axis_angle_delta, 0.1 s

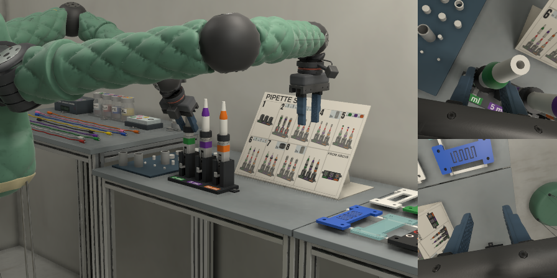R 731 -548 273, 0 0 -100, -100 -7 0, 46. L 749 -28 175, 55 17 -82, 29 -96 0, 37. Camera -619 -1731 591, 64 74 -20, 76 -65 0

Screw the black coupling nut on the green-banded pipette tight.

right position: 0.0 0.1 0.1
left position: 0.0 0.2 0.0; rotation: 0.01 0.01 -1.00 25.4; gripper: 3.2
